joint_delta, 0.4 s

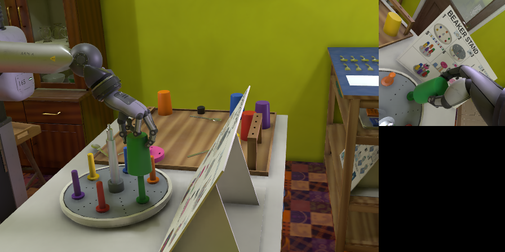R joints 119 56 55 74 -86 -51 24, 622 -342 977, 0 0 -100, 99 -11 0, 41, tips 13 12 105, 20 66 106, 5 66 105, -8 36 47. Torso joints 724. Base. Camera 944 -1129 1336, -23 90 -37, 97 23 -4

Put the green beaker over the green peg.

R472507493506500535507486t501512499i499493499m500494499r500500500
